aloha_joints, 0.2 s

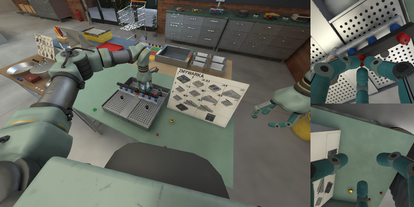R joints 111 70 -102 114 -119 116 34, 411 -384 286, 0 0 -100, -87 50 0, 48, tips 0 -32 147, 28 16 147, -28 16 147. L joints 91 29 -98 77 -119 99 -87, 585 178 175, 0 0 -100, -25 -97 0, 8, tips 0 12 146, 10 -6 146, -11 -6 146. Torso joints 474. Base. Camera 101 14 654, 62 13 -78, 20 -98 0
[1.580, 0.500, -1.706, 1.350, -2.070, 1.736, -1.513, 0.05, 0.000, 0.012, 0.146, 0.010, -0.006, 0.146, -0.011, -0.006, 0.146, 1.937, 1.227, -1.774, 1.986, -2.075, 2.020, 0.601, 0.34, 0.000, -0.032, 0.147, 0.028, 0.016, 0.147, -0.028, 0.016, 0.147, 0.474, 0.000, 0.000, 0.000]

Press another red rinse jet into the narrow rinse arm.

[1.557, 0.497, -1.708, 1.342, -2.077, 1.715, -1.506, 0.01, 0.000, 0.009, 0.145, 0.005, -0.003, 0.144, -0.006, -0.003, 0.144, 1.937, 1.227, -1.774, 1.986, -2.075, 2.020, 0.601, 0.34, 0.000, -0.032, 0.147, 0.028, 0.016, 0.147, -0.029, 0.016, 0.147, 0.474, 0.000, 0.000, 0.000]
